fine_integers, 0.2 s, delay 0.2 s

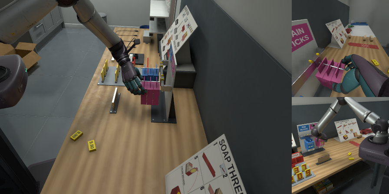R 641 -33 169, 58 -23 -78, -36 -93 1, 64, tips 16 10 124, 21 89 125, 4 89 125, -13 81 122, -27 84 109. Camera 382 -717 702, 29 72 -63, 94 -34 4
64069,-3282,16865,28023,-5208,9756,6364,1593,1022,12445,2074,8878,12506,438,8894,12527,-1254,8147,12177,-2727,8436,10871

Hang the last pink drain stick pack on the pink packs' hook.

64131,-3307,16815,28012,-5204,9788,6862,1585,639,12436,2096,9198,12506,427,9207,12522,-1257,8485,12175,-2727,8736,10871
